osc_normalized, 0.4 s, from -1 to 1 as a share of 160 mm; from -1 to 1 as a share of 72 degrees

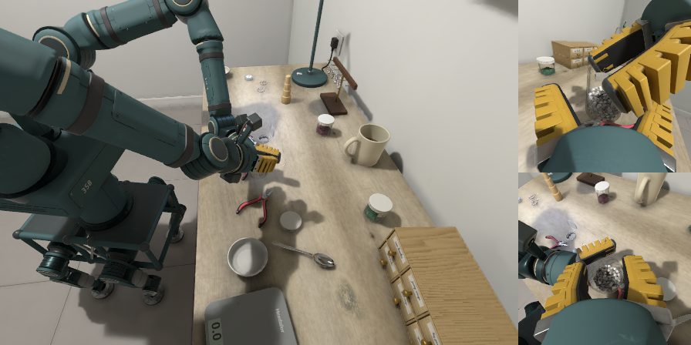R 621 -48 135, 43 67 -61, 84 -54 0, 47. L 622 -51 95, 63 -78 -3, -78 -63 0, 87. Camera 664 -483 565, -6 67 -74, 99 10 1

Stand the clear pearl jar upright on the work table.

[0.016, -0.017, -0.001, 0.000, 0.000, -0.004, 0.03, 0.000, 0.000, 0.000, 0.000, 0.000, 0.000, -1.00]
